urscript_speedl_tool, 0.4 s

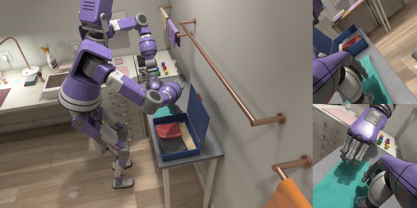R 20 970 1147, -9 100 -1, -20 0 98, 36, tips 15 22 124, 21 72 125, 4 73 125, -12 73 122. L -73 968 1209, 3 100 0, -20 0 98, 36, tips 15 -21 125, 21 -72 125, 4 -72 125, -13 -72 121. Base. Camera 1757, -4 65 76, 100 6 0

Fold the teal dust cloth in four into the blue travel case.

speedl(in_tool([-0.008, 0.064, 0.055, 0.00, 0.00, 0.00]), a=5) # right
rq_move(160) # right
set_thumb([0.000, 0.000, 0.000]) # right
set_index([0.000, 0.000, 0.000]) # right
set_middle([0.000, 0.000, 0.000]) # right
set_ring([0.000, 0.000, 0.000]) # right
speedl(in_tool([0.004, -0.073, 0.055, -0.01, -0.01, 0.00]), a=5) # left
rq_move(160) # left
set_thumb([0.000, 0.000, 0.000]) # left
set_index([0.000, 0.000, 0.000]) # left
set_middle([0.000, 0.000, 0.000]) # left
set_ring([0.000, 0.000, 0.000]) # left
set_base([0.000, 0.000, 0.000])
